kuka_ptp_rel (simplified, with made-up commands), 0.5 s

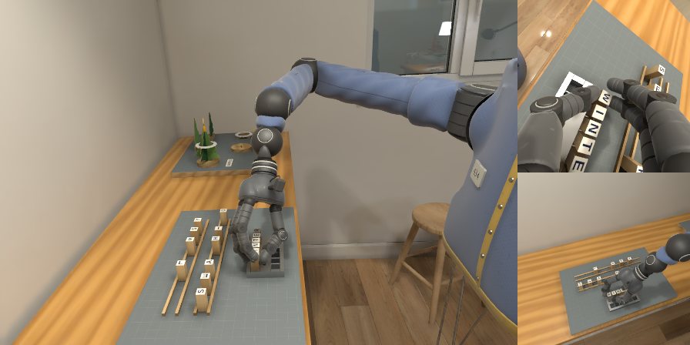R joints 100 48 -95 129 -47 5 147, 626 5 72, 10 64 -76, 86 32 39, 10, tips 0 -17 177, 15 14 177, -15 17 179. Torso joints 491. Base. Camera 558 710 543, 7 -93 -37, -100 -5 -6

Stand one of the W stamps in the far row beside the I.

PTP_REL {A1 -0.13, A2 -0.01, A3 -0.06, A4 -0.07, A5 0.05, A6 -0.08, A7 -0.15}
GRIP(0.0)
SET_thumb({thumb_x 0.0, thumb_y -1.9, thumb_z 0.6})
SET_middle({middle_x 0.0, middle_y 1.8, middle_z 0.7})
